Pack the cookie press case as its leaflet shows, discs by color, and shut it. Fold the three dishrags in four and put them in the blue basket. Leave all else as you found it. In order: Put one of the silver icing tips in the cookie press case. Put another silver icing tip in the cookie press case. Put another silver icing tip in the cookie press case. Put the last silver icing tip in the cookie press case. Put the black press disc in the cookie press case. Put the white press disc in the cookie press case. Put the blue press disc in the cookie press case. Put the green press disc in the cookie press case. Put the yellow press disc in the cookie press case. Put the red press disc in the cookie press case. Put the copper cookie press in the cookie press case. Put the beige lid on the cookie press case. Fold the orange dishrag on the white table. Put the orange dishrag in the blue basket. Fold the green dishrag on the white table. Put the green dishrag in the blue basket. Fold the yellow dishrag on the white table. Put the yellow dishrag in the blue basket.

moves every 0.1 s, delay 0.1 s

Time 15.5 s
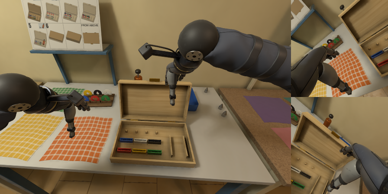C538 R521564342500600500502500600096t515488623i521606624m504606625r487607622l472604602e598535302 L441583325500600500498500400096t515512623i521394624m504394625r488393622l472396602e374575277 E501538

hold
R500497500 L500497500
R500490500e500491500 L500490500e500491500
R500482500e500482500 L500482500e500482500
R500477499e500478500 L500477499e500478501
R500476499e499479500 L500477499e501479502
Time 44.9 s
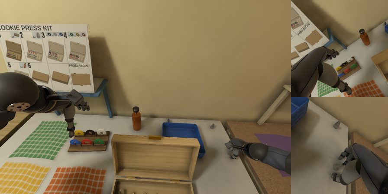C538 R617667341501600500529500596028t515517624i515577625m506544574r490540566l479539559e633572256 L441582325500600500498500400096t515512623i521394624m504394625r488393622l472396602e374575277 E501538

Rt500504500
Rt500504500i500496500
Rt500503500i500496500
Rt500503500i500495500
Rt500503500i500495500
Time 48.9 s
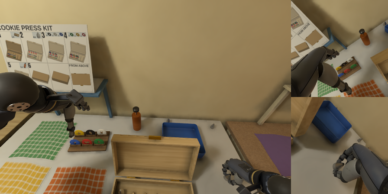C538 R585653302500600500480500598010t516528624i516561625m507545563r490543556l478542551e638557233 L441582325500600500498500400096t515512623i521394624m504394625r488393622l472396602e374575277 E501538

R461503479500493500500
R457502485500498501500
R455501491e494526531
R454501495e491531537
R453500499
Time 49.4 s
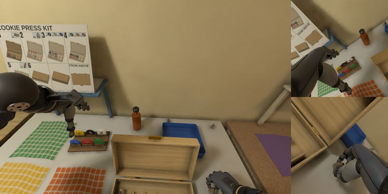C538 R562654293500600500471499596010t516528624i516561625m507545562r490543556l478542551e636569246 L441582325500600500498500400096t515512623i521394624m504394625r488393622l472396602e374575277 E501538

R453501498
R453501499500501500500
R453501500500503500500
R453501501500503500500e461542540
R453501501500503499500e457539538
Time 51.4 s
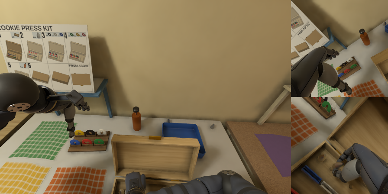C538 R485656293500600500485500599010t518528624i516561625m507545563r490543556l478542551e568618285 L441583325500600500498500400096t515512623i521394624m504394625r488393622l472396602e374575277 E501538

Rt501517495
R500502501
R501503501
R501504501
R501505501
R501505502
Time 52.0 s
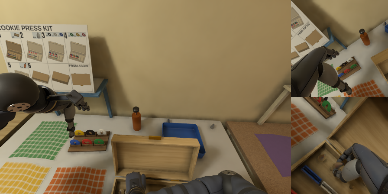C538 R485657294500600500485500599010t517528624i516561625m507545562r490543556l478542551e569618285 L441583325500600500498500400096t515512623i521394624m504394625r488393622l472396602e374575277 E501538

R501505502499500500500
R501505501
R501505500
R500505500
R500506500
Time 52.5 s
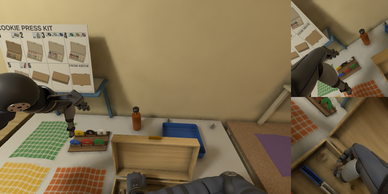C538 R486660294500600499485501599010t517528624i516561625m507545562r490543556l478542551e570618284 L441583325500600500498500400096t515512623i521394624m504394625r488393622l472396602e374575277 E501538

R500506500
R500505500
R500505500
R500506500
R500499501t501516495i502486495
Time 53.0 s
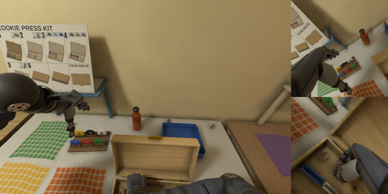C538 R486663294500600499485500599010t517528624i516561625m507545562r490543556l478542551e570619283 L441583325500600500498500400096t515512623i521394624m504394625r488393622l472396602e374575277 E501538

hold
R500497501
hold
hold
R500500500
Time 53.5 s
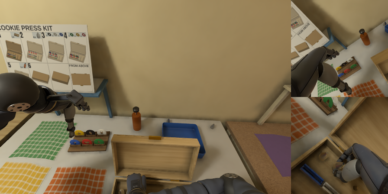C538 R486663294500600500485500599010t517529624i516561625m507545562r490543556l478542551e570619283 L441583325500600500498500400096t515512623i521394624m504394625r488393622l472396602e374575277 E501538

hold
R500500499
hold
R499500497501500499500
R499500497
R499502498
R500503499
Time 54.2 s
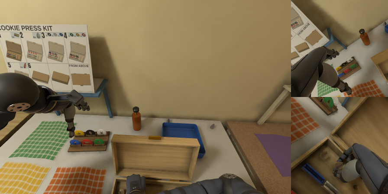C538 R485663294501600500485500599010t517529624i516561625m507545562r490543556l478542551e569620283 L441583325500600500498500400096t515512623i521394624m504394625r488393622l472396602e374575277 E501538

R500504499
R500504500
R500504500
R500503500
R500503500
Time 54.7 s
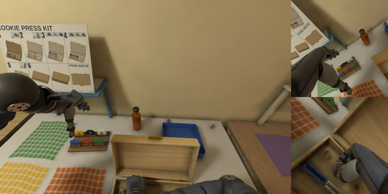C538 R485665293501600500485500599010t517529624i516562625m507545563r490543556l478542551e569620282 L441583325500600500498500400096t515512623i521394624m504394625r488393622l472396602e374575277 E501538

R500503500
hold
R500502500
hold
R500500500
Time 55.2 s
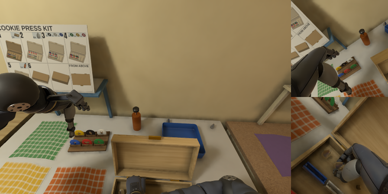C538 R485666294500600501485499599010t516529624i516561625m507545562r490543556l478542551e569620282 L441583325500600500498500400096t515512623i521394624m504394625r488393622l472396602e374575277 E501538

hold
Rt501516495
hold
hold
hold
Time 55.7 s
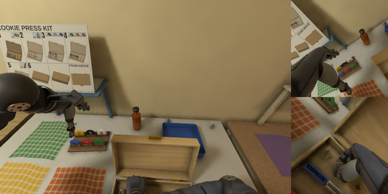C538 R485665293501600500485500599010t516529624i516562625m507545563r490543556l478542551e569620282 L441583325500600500498500400096t515512623i521394624m504394625r488393622l472396602e374575277 E501538

Rt500512497i501489497
Rt500504499i500496499
Rt500499500i500501500
Rt500498500i500502500
Rt501497500i501503500
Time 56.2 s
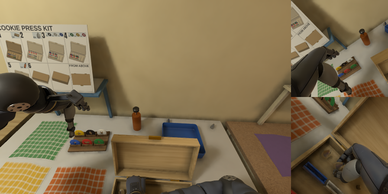C538 R485665293501600500485500599013t516526624i516563625m507545563r490543556l478542551e569620282 L441583325500600500498500400096t515512623i521394624m504394625r488393622l472396602e374575277 E501538

Rt500496500i500504500
Rt500490500i500513500m500499505r500498504l500499501
Ri499515500m500498507l501498505
Ri499514500m500499508r500498507l500499504
Rt500499500i499509500m500500506r500500504l500499503
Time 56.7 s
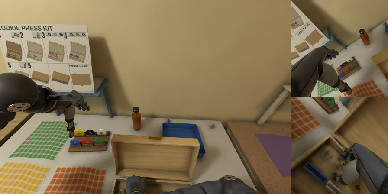C538 R485665293501600500485500599028t516517624i516576625m507543569r490541560l478540555e569620282 L441583325500600500498500400096t515512623i521394624m504394625r488393622l472396602e374575277 E501538

Ri499508500m500500504r500500504l500500502
Rm500500503
Rt499502500i499503500r500499503l501499504
Rt500509500i500493500m499500500r500499501l501500502
Rt500515498i501486498m500500497r500500497l501500499
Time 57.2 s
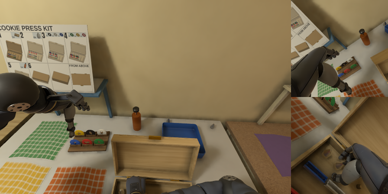C538 R485665293501600500485500599026t515519624i515577625m506544574r490540565l478539559e569620282 L441583325500600500498500400096t515512623i521394624m504394625r488393622l472396602e374575277 E501538

R501498501t501517497i502483497r500500497
R501495500t500493501i500505501m500500502r500500502l500500501
R500491500t500487502i499511502m500500502r500500502l500500502
R499489500t499486502i498512502m500500502r500500502
R500487499t499495500i499504500m500500501r500500501l500500501
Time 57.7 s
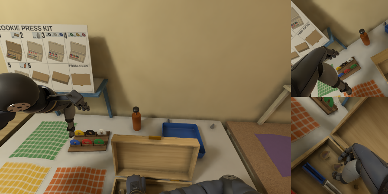C538 R485662293500600500485500599027t515518625i515576625m506543573r490540565l478539559e569620283 L441583325500600500498500400096t515512623i521394624m504394625r488393622l472396602e374575277 E501538

R500485500
R500483500t500501500i500499500
R500485500
R500491499
R500497500
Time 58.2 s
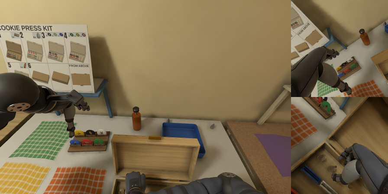C538 R485655293500600500485500599028t515517625i515576626m506543574r490540566l478539559e568619284 L441583325500600500498500400096t515512623i521394624m504394625r488393622l472396602e374575277 E501538

hold
hold
R507500500
R515500500500499500500e517495501
R524500499e527492501
R532499499500498500500
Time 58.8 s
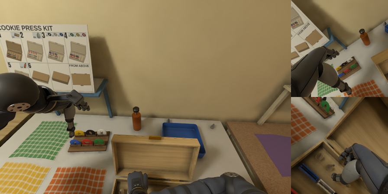C538 R490655293501600501484500599028t515517625i515576626m506543574r490540566l478539559e574617284 L441583325500600500498500400096t515512623i521394624m504394625r488393622l472396602e374575277 E501538

R540500499500497500500
R545500499500497500500
R547499499500498500500e554478488
R547499499499498501500e553473485
R547500499499497500500e553470479
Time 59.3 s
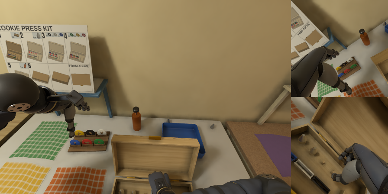C538 R513654293500600501480499598028t515517625i515576626m506543574r490540566l478539559e602607278 L441583325500600500498500400096t515512623i521394624m504394625r488393622l472396602e374575277 E501538

R547500499500497500500e551466474
R547499500500497500500e548462471
R547499500500497500500e544459467
R547499500500497500500
R547498501500498500500
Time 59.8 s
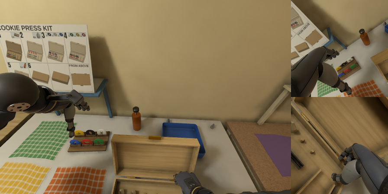C538 R539654293500600500474500596028t515517625i515576626m506543574r490540566l478539559e627586261 L441583325500600500498500400096t515512623i521394624m504394625r488393622l472396602e374575277 E501538

R547497502499500500500
R547496503500503500500
R547495505500505500500
R547495506500505500500
R545494510500505500500
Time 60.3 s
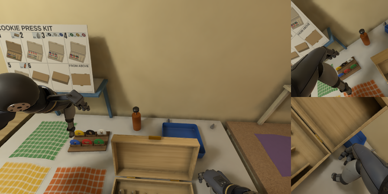C538 R565652295500600500477500597028t515517625i515576626m506543574r490540566l478539559e637564240 L441583325500600500498500400096t515512623i521394624m504394625r488393622l472396602e374575277 E501538

R544494514500506500500
R541494520500506500500
R538494527500507500500
R533494533500508500500
R529495537500509500500
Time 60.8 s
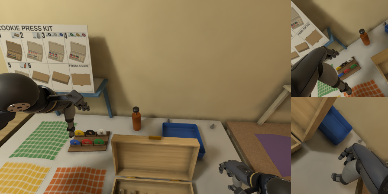C538 R588649306500600500489500599028t515517625i515576626m506543574r490540566l478539559e638557233 L441583325500600500498500400096t515512623i521394624m504394625r488393622l472396602e374575277 E501538

R524495540500509500500
R522495541500509499500
R520496542500508499500
R519496542500508500500
R518496543501509500500e496510526
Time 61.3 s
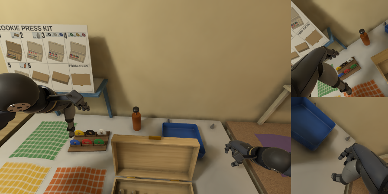C538 R601646328500600499506501600028t515517625i515576626m506543574r490540566l478539559e637563243 L441583325500600500498500400096t515512623i521394624m504394625r488393622l472396602e374575277 E501538

R516497544501509499500e494509530
R514497546501507499500
R512500545500505500500
R509500546500504500500
R507500546500504499500
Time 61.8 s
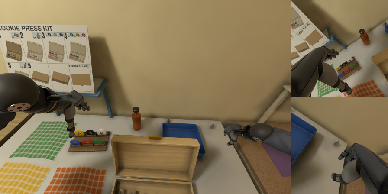C538 R609645353499600499519501598028t515517625i515576626m506543574r490540566l478539559e632569261 L441583325500600500498500400096t515512623i521394624m504394625r488393622l472396602e374575277 E501538

R505501546501504499500
R503503547501504500500
R502506546501505500500e475509539
R502509543501505499500
R502517532
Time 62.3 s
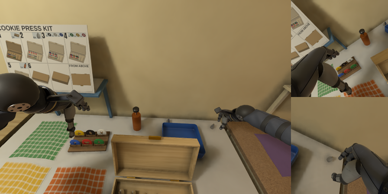C538 R611647379499600500527501596028t515517625i515576626m506543574r490540566l478539559e619575282 L441583325500600500498500400096t515512623i521394624m504394625r488393622l472396602e374575277 E501538

R501524519
R501524508
R501518502
R501510499
R500503499
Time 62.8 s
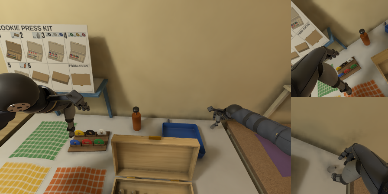C538 R611658386500600500528500596028t515517625i515576626m506543574r490540566l478539559e612581288 L441583325500600500498500400096t515512623i521394624m504394625r488393622l472396602e374575277 E501538

hold
hold
R500502500
R500505500
R500507499
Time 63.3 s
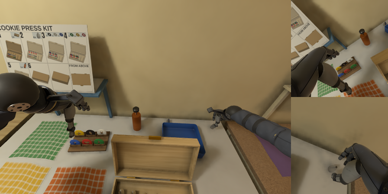C538 R611658386500600500528500596028t515517625i515576626m506543574r490540566l478539559e611581288 L441583325500600500498500400096t515512623i521394624m504394625r488393622l472396602e374575277 E501538

R500509499
R500511500
R500513500
R500512499
R500510499499501500500
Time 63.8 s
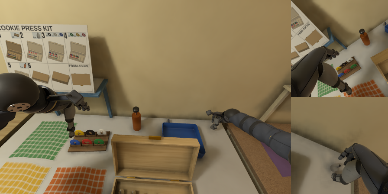C538 R611664386500600500528500596028t515517625i515576626m506543574r490540566l478539559e609584289 L441583325500600500498500400096t515512623i521394624m504394625r488393622l472396602e374575277 E501538

R500507500
R500505500
R500503500
hold
hold
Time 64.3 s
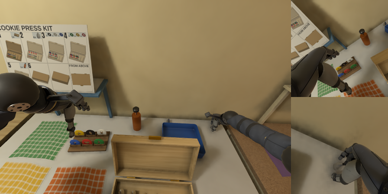C538 R611667386500600499529501596028t515517625i515576626m506543574r490540566l478539559e607586290 L441583325500600500498500400096t515512623i521394624m504394625r488393622l472396602e374575277 E501538

hold
hold
R500501499
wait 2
Rt500505500i500495500
Rt500506500i500494500
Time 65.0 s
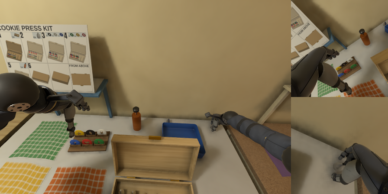C538 R611667386500600500529500596028t515517625i515577626m506543574r490540566l478539559e607586290 L441583325500600500498500400096t515512623i521394624m504394625r488393622l472396602e374575277 E501538

hold
Rt500505500i500494500
Rt500505500i500493500
Rt500505500i500493500
Rt500505500i501492500
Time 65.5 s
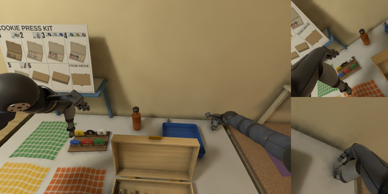C538 R611667386500600500529500596016t515525625i515569626m506543574r490540566l478539559e608586290 L441583325500600500498500400096t515512623i521394624m504394625r488393622l472396602e374575277 E501538

Rt500506500i501492500
Ri501492499
Rt500502499i500495499
Rt500508497i501490497m500500499r500500499l501500499
Rt501515495i502484495m500500497r500500497l501500497
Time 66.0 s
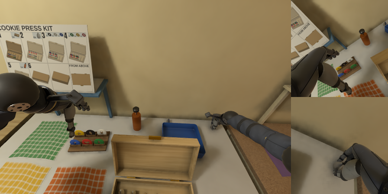C538 R611667386500600500529500596010t515529625i515564626m506543574r490540566l478539559e608586290 L441583325500600500498500400096t515512623i521394624m504394625r488393622l472396602e374575277 E501538

Rt502519494i503481493
Rm500500497r500500497l501500497
Rm500500497r500500497l501501498
Ri503482494m500500497l501501498
Rm500500497r500500497l500500498
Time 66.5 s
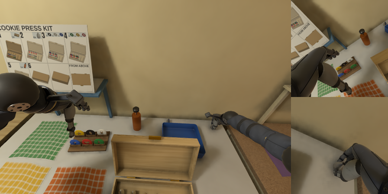C538 R611667386500600500529500596008t515530624i515562626m507544570r490540561l479540555e607586290 L441583325500600500498500400096t515512623i521394624m504394625r488393622l472396602e374575277 E501538

hold
Rm500500497r500501497l500500498
hold
Rm500500497r500501498l500501498
hold
Rm500501498r500501499l500501499
R500500500
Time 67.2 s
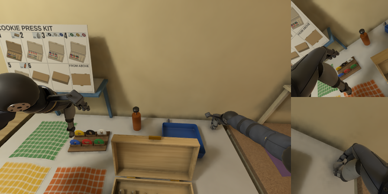C538 R611667386500600500529500596008t515530624i515562626m507544564r490541557l478541552e607586290 L441583325500600500498500400096t515512623i521394624m504394625r488393622l472396602e374575277 E501538

R500494500
R500486499m500501499r499501499l500501499
R500476496501499500500
R499470491e521481488
R498471479500497500500
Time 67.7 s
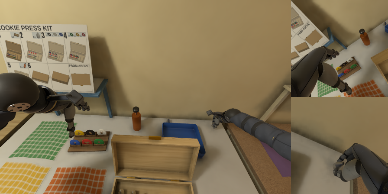C538 R611658384500600500528500596009t515530624i515563626m507546563r490542556l478542551e614580286 L441583325500600500498500400096t515512623i521394624m504394625r488393622l472396602e374575277 E501538

R497476466500494500500
R496485457500493500500
R495493454499492500500
R495498453499492500500
R494498453499492501500
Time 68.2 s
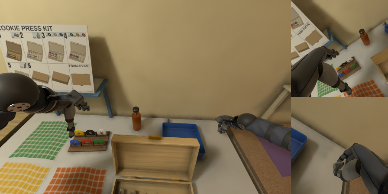C538 R609651362501600501515499599009t515530624i515563626m507546563r490542556l478542551e629573266 L441583325500600500498500400096t515512623i521394624m504394625r488393622l472396602e374575277 E501538

R492499453499493501500
R491499453500493501500
R489500454500492500500
R486501455499491500500
R483502456499491501500
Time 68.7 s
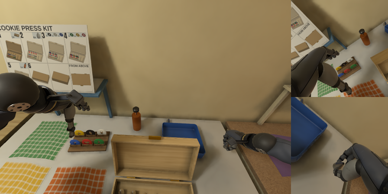C538 R603650336501600500501500600009t515530624i515563626m507546563r490542556l478542551e636566248 L441583325500600500498500400096t515512623i521394624m504394625r488393622l472396602e374575277 E501538

R482503456499491501500
R480504457500492500500
R478504458500492500500
R476504459499491501500
R475505461499491501500
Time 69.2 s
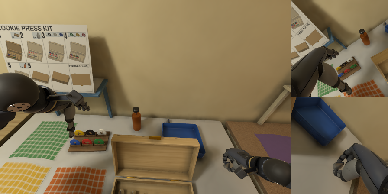C538 R592652313500600500484500599009t515530624i515563626m507546563r490542556l478542551e638559236 L441583325500600500498500400096t515512623i521394624m504394625r488393622l472396602e374575277 E501538

R472505462500491500500
R469504465500491500500
R465504471499493500500
R460503477
R456502485
